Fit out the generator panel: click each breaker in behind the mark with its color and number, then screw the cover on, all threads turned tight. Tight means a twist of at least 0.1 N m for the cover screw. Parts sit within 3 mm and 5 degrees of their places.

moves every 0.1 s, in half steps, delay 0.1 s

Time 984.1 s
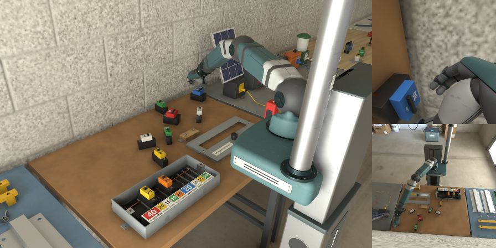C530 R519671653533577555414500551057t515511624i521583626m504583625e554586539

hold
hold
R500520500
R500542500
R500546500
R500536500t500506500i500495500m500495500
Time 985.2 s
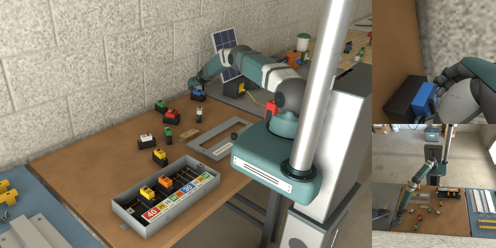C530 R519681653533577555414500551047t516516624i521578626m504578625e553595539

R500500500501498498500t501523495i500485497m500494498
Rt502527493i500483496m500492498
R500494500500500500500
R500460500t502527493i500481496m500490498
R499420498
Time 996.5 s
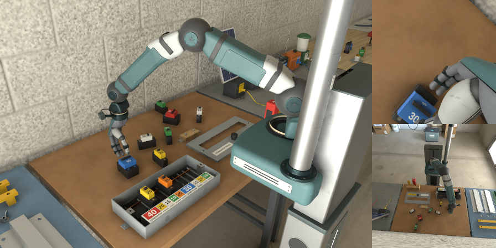C530 R444675495538581455447559561057t515511624i521582625m504583626e508560482

R519488487515510553500
R523500486516514565500
R525506487515514569500t500499500
R523506486511512562500
R516506488508508548500
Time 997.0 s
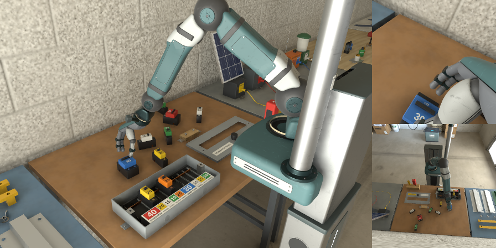C530 R447672492484593466433515573058t515510624i521584625m504583626e518543478

R511504493505504533500
R503502497502502515500
hold
hold
hold
R500498500
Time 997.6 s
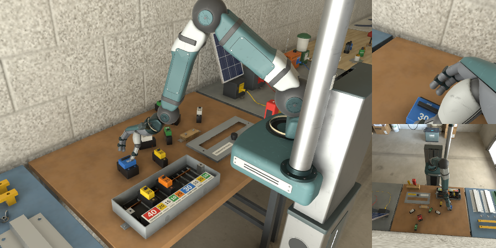C530 R448672491465589470434500575058t515510624i521584625m504583626e517544478

R502490501e500490500
R502478501e498478499
R500466500e498466501
R500458500e500458500
R500448500e504452499
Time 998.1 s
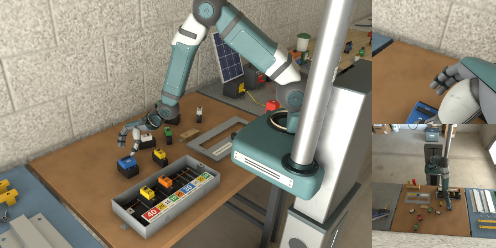C530 R448666491465589470434500575058t515510624i521584625m504583626e517540478

R500446500e507450498
R500452500e502454499
R500460500e500458500
R500460500e500460500
R500460500e500460500
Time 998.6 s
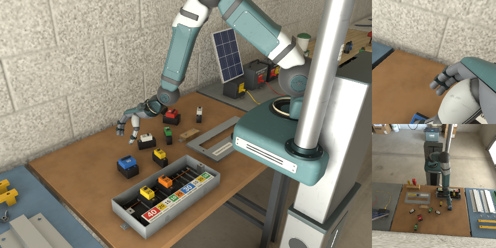C530 R448653491465589470434500575058t515510624i521584625m504583626e518527478

R500460500e500460500
R500462500e498462501
R500462500e498460501
R500456500e500456500
R502456501e500456500
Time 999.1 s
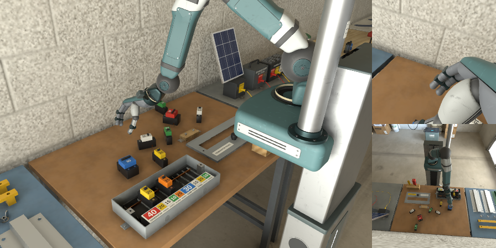C530 R448642491465589470434500575058t515510624i521584625m504583626e518516478

R502456501e500458500
R500460500e500460500
R500460500e500460500
R500458500e500460500
R500462500e498462501
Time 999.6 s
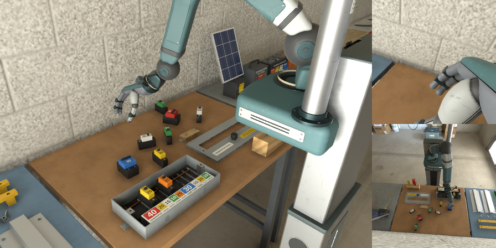C530 R448631491465589470434500575058t515510624i521584625m504583626e518504478

R500472500e491470503
R500484500e493482502
hold
hold
hold
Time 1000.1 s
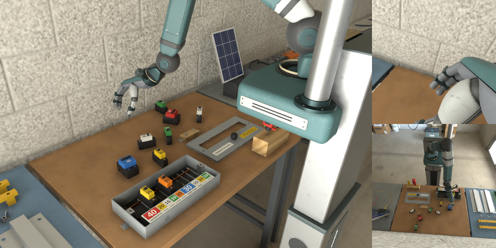C530 R448626491465589470434500575058t515510624i521584625m504583626e517498478

hold
hold
R499538502
R500580500
R500610500
R498624501
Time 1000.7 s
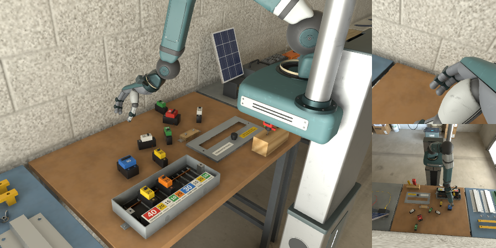C530 R448631491466589470434500575058t515510624i521584625m504583626e512505480

R500628500
R502624501
R501606502
R501580502
R503542503
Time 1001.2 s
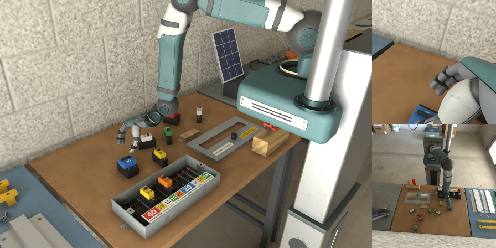C530 R448666491466589469434500575058t515510624i521584625m504583626e501534483

hold
hold
hold
R500500500
hold
R500510500
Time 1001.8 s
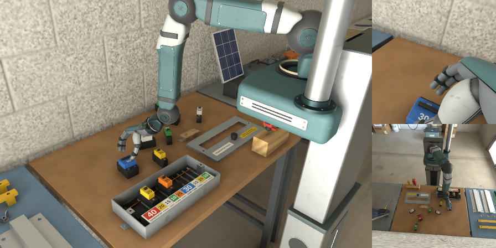C530 R448672491465589470434500575058t515510624i521584625m504583626e500540484

R500528500
R500536500
R500534500
R500522500t500506500i500494500m500495500
R502510501
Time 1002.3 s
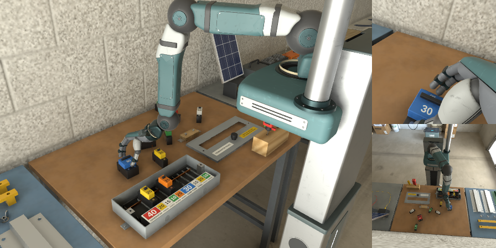C530 R448679491466589469434500575058t515510624i521583625m504583626e500546484

Rm500495500
Rt500504500i500495500m500495500
Rt500504500
Rt500502500i500498500m500499500
Rt501511498i500493499m500496498
Rt502522496i500486498m500492498
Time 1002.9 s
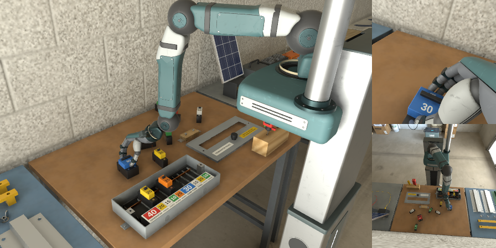C530 R448680491465589470434500575043t515517624i521575625m504576626e500548484

Rt502527493i499483496m500491497
Rt502523495i499485497m501492498
R500478500t502525493i499484496m501492498
R500442500
R512416493m500491498
R537412480500498500500t502525493i500483496
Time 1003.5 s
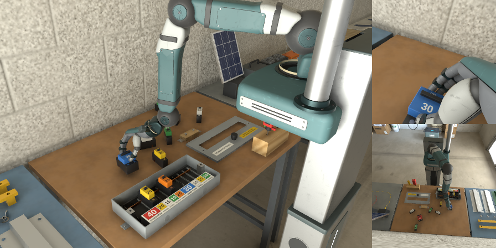C530 R448675491465589470434500575039t515520624i521574625m504575625e500542484

R567424464500496500500
R597446448500494500500
R617462439500494500500
R621468436500492500500
R617474437500492500500
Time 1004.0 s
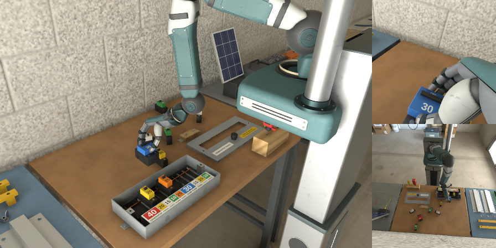C530 R472656479466589469431499573039t515520624i521574625m504575625e503524480

R608486440498492499500
R583514454498492499500
R541548475
R511552491
R501528498
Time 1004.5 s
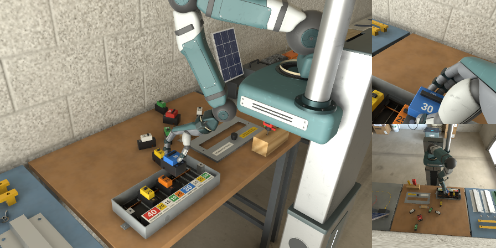C530 R492658469468589467427499569039t515520624i521574625m504575625e500531476

hold
hold
hold
R500516500
R502532501
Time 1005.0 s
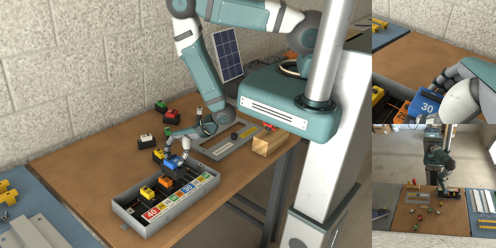C530 R492662468468589467427500569039t515520624i521574625m504575625e499535476

R502548501
R502556501
R502548501
R502534501
R502528501
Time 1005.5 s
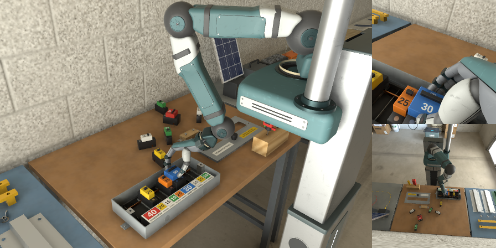C530 R493675468468589466427500568039t515520624i521574625m504575625e498548476

R501526502
R499524502
R502530501
R500530500499500498500
R501526498
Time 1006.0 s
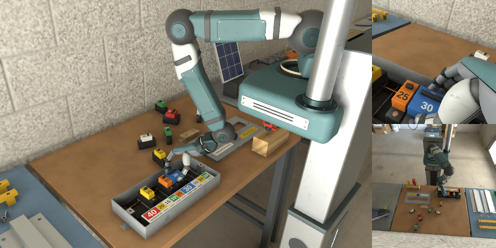C530 R493678469467588467427498569039t517520624i522574625m505574624e498553476

R501514498
R501504498
R501496498
R501490498
R500490500
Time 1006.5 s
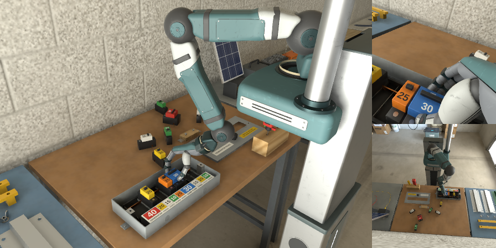C530 R493678468468589467427499569039t516520624i522574625m504574625e498552476

hold
hold
R502496499t504531491i499481495m501490497
R502500499t503530491i499482495
Rt501510498i500494499m500497499
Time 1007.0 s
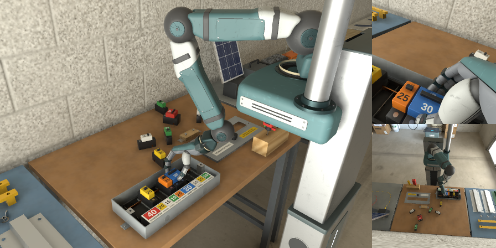C530 R493677468468589467427500569039t515520624i521574625m504574625e498551476

Rt500498500i500501500m499501500
Rt500496500i500503500m499503500
Rt500495500i500505500m500505500
Rt500492500i500508500m500508500
R500500500t500494500i500506500m500505500
Rt500497500i500502500
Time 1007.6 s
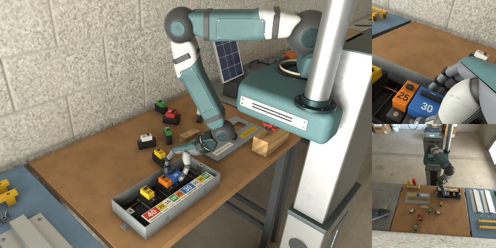C530 R493677468468589467427500569051t515514624i521580625m504580625e498551476

R500496500
R499470502
R498446508500502500500i500501500m500501500
R488448532503506497500
R475466561506508493500
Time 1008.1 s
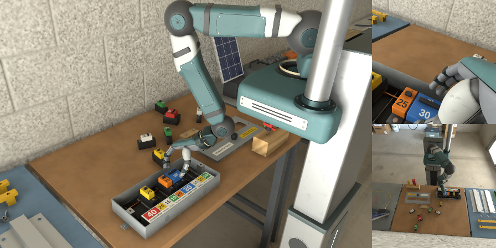C530 R493671469468589467428500569057t515511624i521582625m504583625e498545476

R463486589509510490500
R455498608509512490500
R455504614509510490500
R458508611510508488500
R468518584507504492500
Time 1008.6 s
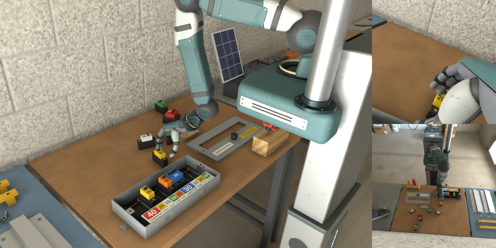C530 R483668492473593476434500576057t515511624i521583625m504583625e504533491

R482526553506502495500
R494520525
hold
hold
hold
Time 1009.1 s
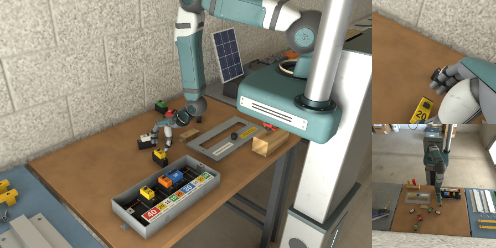C530 R478672505476595481436500577057t515511624i521583625m504583625e507535498

hold
hold
R498520499
R496536499
R496538499
R498530499t500506500i500495500m500495500
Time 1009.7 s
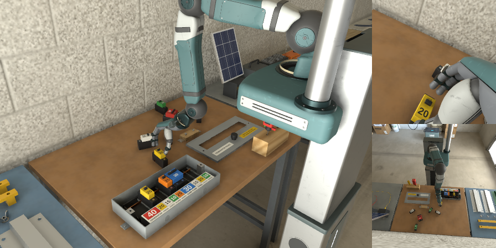C530 R478676505476595480436500577057t515511624i521583625m504583625e506539498

R500516500
Ri500495500m500495500
Rt500504500i500495500m500495500
Rt500500501i500499500m501500500
R500500500t500507500i500495500m500498500
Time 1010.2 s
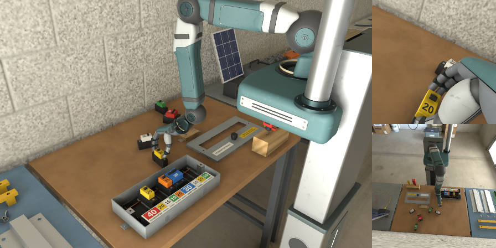C530 R477680505476595480436500577045t515517624i521577625m504577625e506543498

Rt501518497i499489498m500494499
Rt502528493i499482497m500490498
R500494500i499482496
R500462500t503528492i500480495m501489497
R501428498
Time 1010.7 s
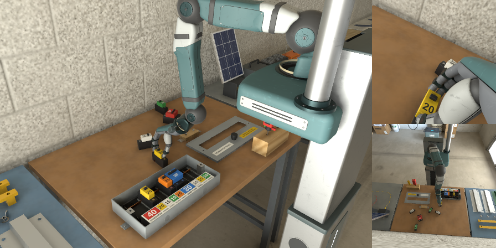C530 R477680505476595480436500577039t515520624i521575625m504575625e506543498

R511408491
R524410476500498500500m500490497
R551448448500494500500
R577488425501490498500
R591516413501488498500
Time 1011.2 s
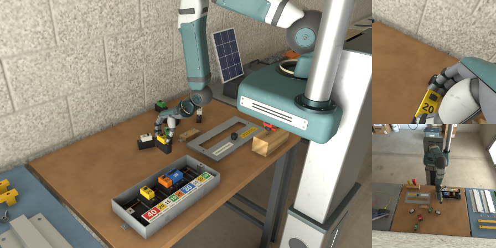C530 R483660500476595480434499575039t515520624i522574625m504575625e509524495

R589528414500488500500
R568536435500490500500
R542538456498492499500
R521524477
R506508493
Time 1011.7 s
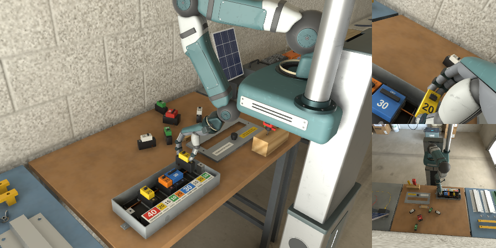C530 R503667481479595478427500569039t515520624i522574625m504575625e502538489

hold
hold
hold
hold
R501514498
R501530498
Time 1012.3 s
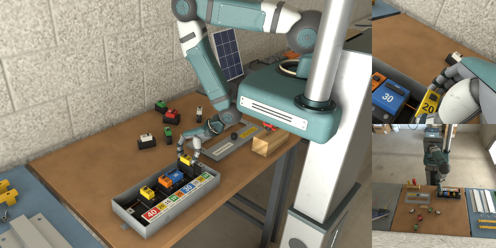C530 R504668480479595478427500568039t515520624i522574625m504575625e502540489

R498536499
R500532500
R500530500
R499528502
R502534501
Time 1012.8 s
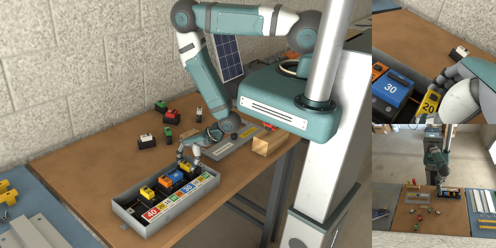C530 R504676480479595478427500568039t515520624i522574625m504574625e501548489

R500540500
R498538499
R497534497
R497522497
R497510497
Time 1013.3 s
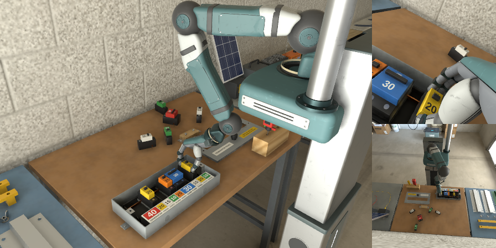C530 R504677481478595478427499569039t515520624i522573625m505574623e501550489

R497502497
R499496498
R499496498
hold
hold
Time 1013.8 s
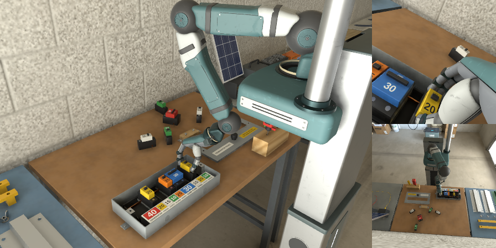C530 R504677480479595478427500568039t515520624i522573625m504574624e501549489

hold
hold
R501474498
R501452498
R500464500
R500488500
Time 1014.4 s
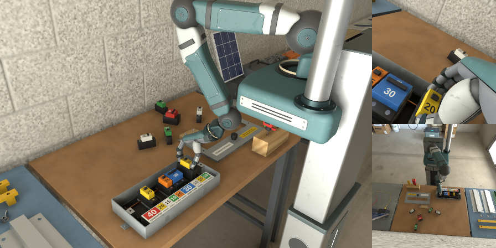C530 R504671480479595477427500568039t515520624i522573625m504574624e502543489

R500498500
hold
hold
hold
R499464502
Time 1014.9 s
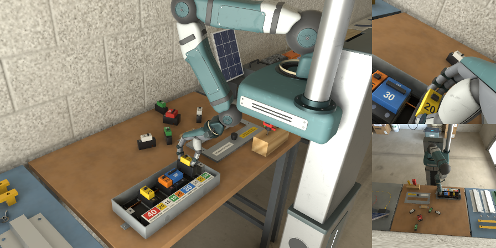C530 R504670480479595477427500568039t515520624i522573625m504574624e502541489

R496432505
R480430519502502501500
R455446539502506501500
R427482562502508501500
R406514578502508501500
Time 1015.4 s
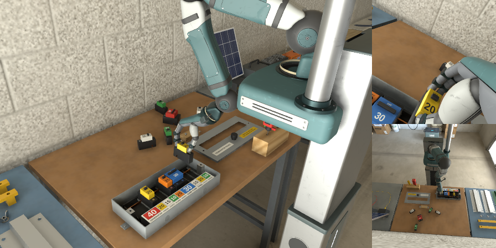C530 R501658483479595478428499569039t515520624i522573625m504574624e506524489

R399528587502508501500
R403532586504506501500
R425552567504504501500
R454574543
R479578521
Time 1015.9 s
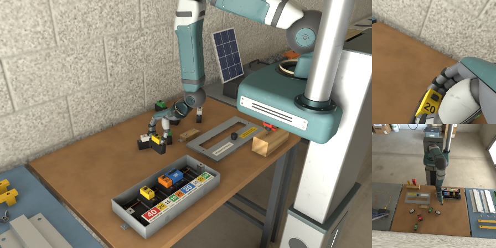C530 R476663503477596482433498574039t515520624i522573625m504574624e508528496

R496568507
R504546501
R504526501
hold
R502504501
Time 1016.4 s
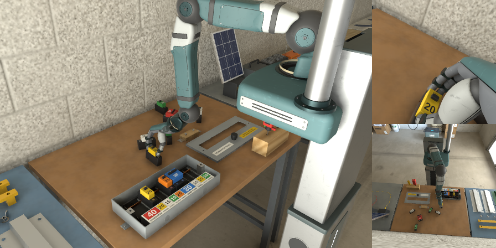C530 R471680507477596482433497574039t515520624i522573625m504574624e506543498

R502500501
hold
R500500500t501522495i499486497m500492498
Rt500507499i500495499m500497499
Rt500499500i500501500m500501500
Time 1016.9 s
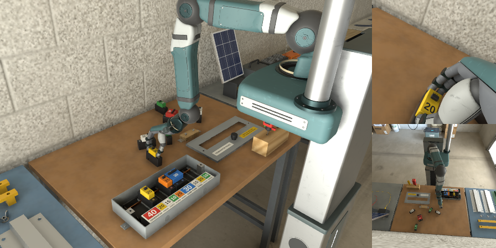C530 R472680507477596482433497574039t515520624i522574625m504574624e506544498

Rt500497500i500503500m500503500
Rt500496500i500505500m500505500
Rt500491500i500510500m500510500
Rt500493500i500506500m500506501
Rt500496500
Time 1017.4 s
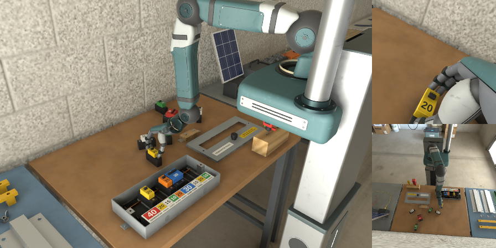C530 R472680507477596483433497574055t515512624i522582625m504582625e506544498

R500494500
R498466499496502499500
R497442497494504498500
R499456498
hold
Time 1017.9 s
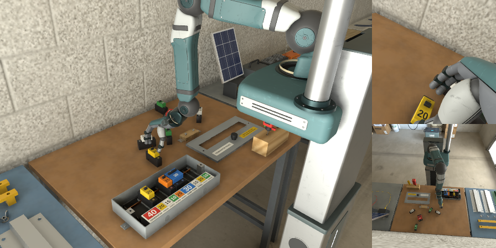C530 R471672507477595481434499575058t515510624i522583625m504583625e506537497

hold
R500500500
R500502500
R500518500499502502500
R500536500
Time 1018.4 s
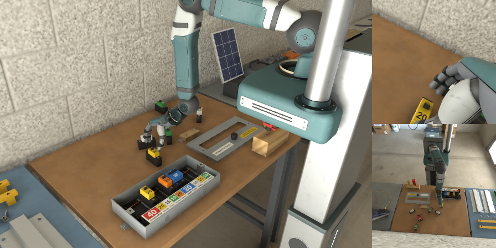C530 R471672507477595481435499576058t515510624i522583625m504583625e507535497

R498538499
R500530500t500506500i499494500m500495500
R502516501
R500506500500500500500t500506500m500495500
R500500500t500504500i500496500m500495500
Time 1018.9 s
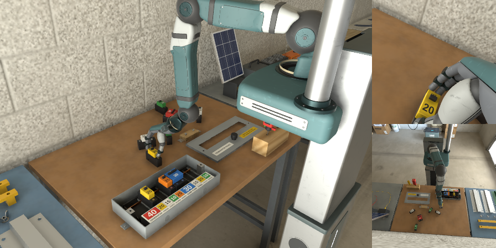C530 R471680507476595480435499576049t515514624i521578625m504579625e505543497

Rt500504500
Rm500499500
Rt501512498i500493499m500496499
Rt501522495i500486497m500493498
R500494500t502527493i500483496m500490497
R500464500
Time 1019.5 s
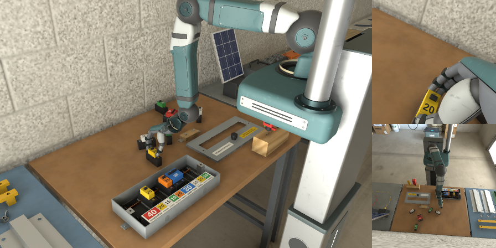C530 R471680507476595480435500576040t515520624i521574625m504575625e505543497

R503430497t502527493i499481496m500488497
R519414485
R541418468500498500500m500489497
R567438445500496500500t503528492
R590458425498494499500
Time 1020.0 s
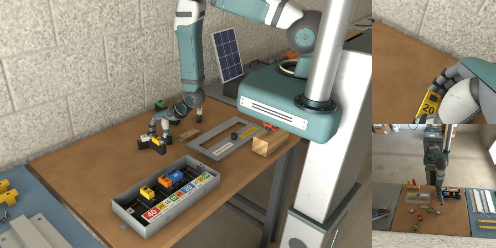C530 R477661502476595480434499575039t515519624i521573625m504574625e508526495

R601466415498492499500
R598474419500490500500
R583506433498490499500
R561542449498492499500
R531564472
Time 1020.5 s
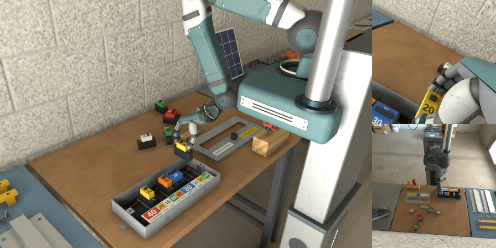C530 R500656484478595478429499571039t515520624i521573625m504574625e506525490

R510566488
R501544496
hold
hold
hold
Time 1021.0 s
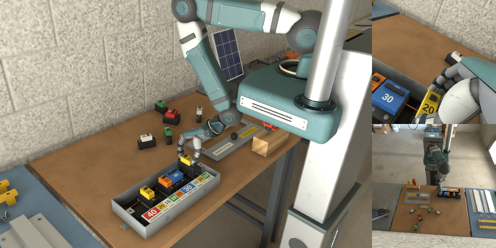C530 R504669480478595477428500569039t515520624i521573625m504574625e502541489

hold
R500514500
R500530500499502502500
R498534499
R500532500
R500530500
